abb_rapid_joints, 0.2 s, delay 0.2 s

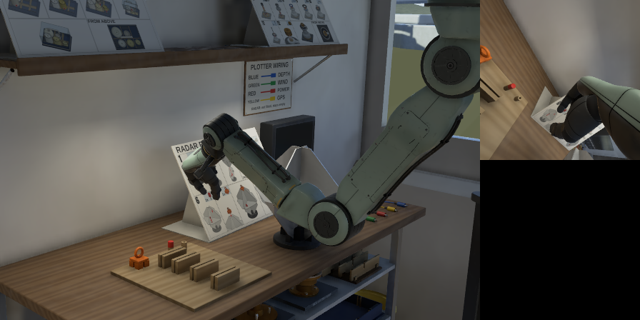R joints 49 28 94 -30 -80 -8, 421 -575 181, -39 -34 -86, 54 -84 8, 15, tips 19 32 149, 20 80 150, 8 53 89, -13 48 80. Torso joints 705. Base. Camera 745 990 651, -25 -94 -23, -97 25 2
MoveAbsJ [49.2,27.9,94.4,-29.8,-80.5,-7.8], vmax, fine, tool0;
g_MoveTo 15.2;
Set_thumb [19.4,32.2,148.8];
Set_index [20.1,80.0,150.3];
Set_middle [8.4,52.9,88.9];
Set_ring [-13.4,48.4,79.8];
Set_torso [704.5];
Set_base [0.0,0.0,0.0];

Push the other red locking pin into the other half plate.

MoveAbsJ [40.8,32.5,73.2,-42.7,-71.2,4.9], vmax, fine, tool0;
g_MoveTo 14.9;
Set_thumb [19.6,31.8,148.8];
Set_index [20.1,80.2,150.3];
Set_middle [8.3,52.9,88.7];
Set_ring [-13.4,48.4,79.3];
